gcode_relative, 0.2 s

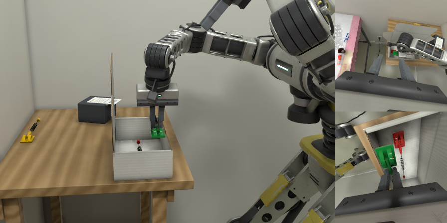R 469 0 121, 0 -24 -97, 100 0 0, 10. L 361 119 411, 61 -8 -79, -14 -99 0, 45. Base. Camera 562 1063 485, -11 -95 -29, -99 11 1

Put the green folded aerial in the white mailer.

T1 G91 G1 X3.1 Y1.3 Z-4.5 A-0.2 B0.0 C0.2 S7.8
